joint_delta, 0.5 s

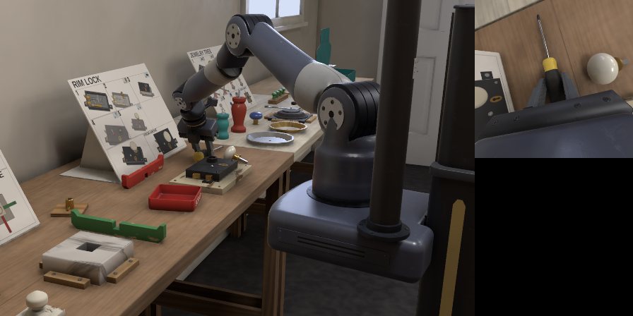R joints 25 75 43 -34 49 -103, 647 -374 781, 7 -50 -86, -99 -14 0, 33. Torso joints 484. Base. Camera -315 1121 1266, 47 -84 -27, -87 -50 2

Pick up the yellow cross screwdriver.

R507441532528503564468
